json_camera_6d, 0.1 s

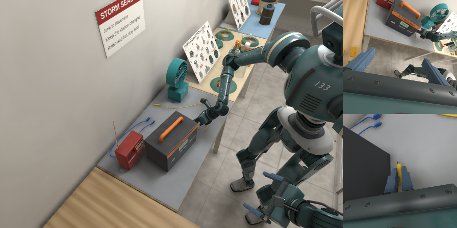R 121 52 1298, -68 38 63, 48 -42 77, 10. L 277 246 711, -42 -8 90, 60 -77 21, 110. Base. Camera 1053, -1 -67 -74
{"right": {"position": [0.121, 0.052, 1.298], "rotation": [-0.552, -0.828, -0.100, 0.485, -0.416, 0.769], "gripper": 0.010}, "left": {"position": [0.277, 0.246, 0.711], "rotation": [-0.678, -0.634, -0.374, 0.602, -0.770, 0.213], "gripper": 0.110}, "base": [0.000, 0.000, 0.000]}

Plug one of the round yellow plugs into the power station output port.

{"right": {"position": [0.161, 0.085, 1.266], "rotation": [-0.503, -0.863, -0.053, 0.517, -0.349, 0.782], "gripper": 0.000}, "left": {"position": [0.277, 0.246, 0.711], "rotation": [-0.678, -0.633, -0.374, 0.602, -0.770, 0.213], "gripper": 0.110}, "base": [0.000, 0.000, 0.000]}
